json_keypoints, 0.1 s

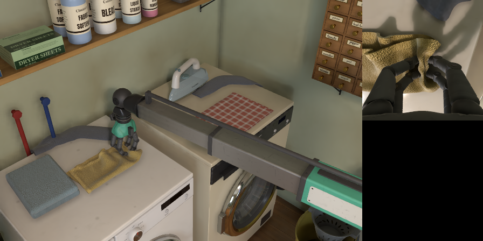R 1085 157 14, 0 7 -100, -3 -100 -7, 4, tips 18 -10 143, 18 9 143, -18 12 144, -18 -10 143. Camera 73 839 1062, 57 -56 -60, -71 -70 -2
{"arm": {"points": [1084.7, 148.2, 134.0, 1085.6, 168.8, 15.2, 1084.8, 145.1, 13.5], "thumb": [18.3, -10.5, 143.1], "index": [18.4, 9.4, 143.4], "middle": [-18.4, 11.6, 144.0], "ring": [-18.4, -9.5, 142.8]}}

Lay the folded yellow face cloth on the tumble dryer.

{"arm": {"points": [1085.2, 148.9, 139.6, 1086.0, 167.7, 20.7, 1085.4, 147.8, 19.2], "thumb": [18.3, 14.9, 127.6], "index": [18.4, -29.6, 115.4], "middle": [-18.4, -28.3, 115.3], "ring": [-18.4, 28.0, 117.5]}}
